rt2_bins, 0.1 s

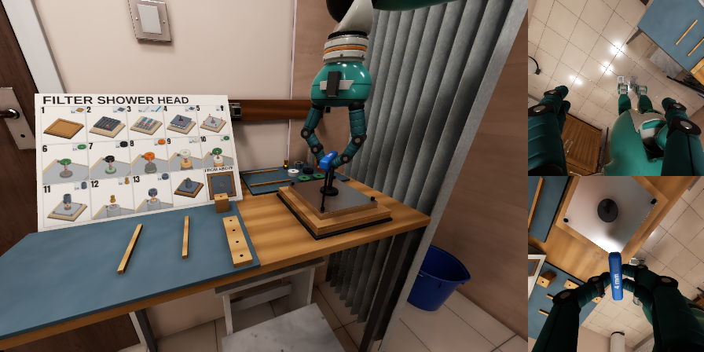R 277 -403 156, 1 1 -100, -100 -9 -1, 10, tips 0 -13 145, 12 14 146, -12 14 146. L 342 184 389, 0 0 -100, 0 -100 0, 126, tips 0 75 145, 12 -74 147, -12 -74 147. Base. Head -52 22. Camera 165 -72 252, 58 -73 -37, -78 -62 0

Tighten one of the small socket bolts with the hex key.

0 129 127 128 128 128 87 255 128 128 128 128 128 128 128 127 128 128 128 128 128 128 128 0 128 128 128 128 128 128 128 128 128 128 128 128 128 128
